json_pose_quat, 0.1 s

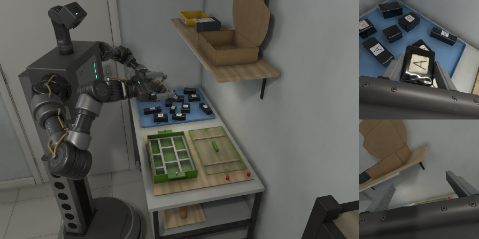R 536 -200 1435, 84 53 -7, 50 -82 -27, 110. L 441 557 973, 53 55 -65, 71 -70 -1, 63. Base. Camera 719 -1170 1919, -11 83 -55, 99 13 0
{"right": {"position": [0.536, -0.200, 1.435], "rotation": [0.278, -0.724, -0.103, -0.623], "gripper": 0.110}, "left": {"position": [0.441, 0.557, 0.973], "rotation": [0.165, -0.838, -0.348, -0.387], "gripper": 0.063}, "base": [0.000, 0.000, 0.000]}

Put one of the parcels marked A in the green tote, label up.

{"left": {"position": [0.470, 0.516, 0.980], "rotation": [0.113, -0.876, -0.236, -0.405], "gripper": 0.054}}
